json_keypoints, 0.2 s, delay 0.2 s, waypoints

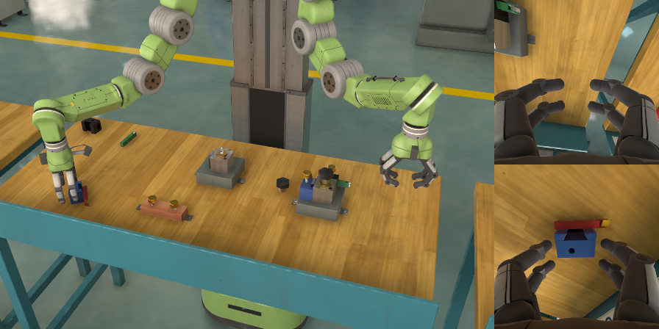R 522 -434 37, 0 0 -100, 82 58 0, 73, tips 19 -44 146, 18 44 146, -18 44 147, -18 -44 146. L 382 503 172, 0 0 -100, -18 98 0, 33, tips 19 25 131, 18 -25 130, -18 -25 131, -18 25 130. Base. Camera 1528 488 991, -77 -28 -57, -32 95 -2
{"right": {"points": [522.2, -433.9, 157.3, 484.2, -461.0, 37.4, 559.9, -407.5, 37.2], "thumb": [18.6, -44.5, 146.3], "index": [18.4, 44.3, 146.4], "middle": [-18.4, 44.2, 146.5], "ring": [-18.4, -44.5, 146.4]}, "left": {"points": [381.5, 502.9, 292.1, 377.0, 528.9, 172.0, 386.7, 476.3, 172.2], "thumb": [18.5, 24.9, 130.7], "index": [18.4, -24.6, 130.3], "middle": [-18.4, -25.0, 130.5], "ring": [-18.4, 25.3, 130.2]}, "base": [0.0, 0.0, 0.000]}

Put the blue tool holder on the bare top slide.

{"right": {"points": [521.6, -434.8, 157.6, 484.7, -461.0, 37.7, 558.4, -409.1, 37.5], "thumb": [18.6, -41.4, 146.2], "index": [18.4, 41.4, 146.4], "middle": [-18.4, 41.3, 146.5], "ring": [-18.4, -41.5, 146.4]}, "left": {"points": [381.4, 503.0, 292.1, 376.9, 529.0, 172.0, 386.6, 476.5, 172.2], "thumb": [18.5, 24.9, 130.2], "index": [18.4, -24.7, 130.2], "ring": [-18.4, 25.9, 130.3]}, "base": [0.2, 0.2, 0.000]}
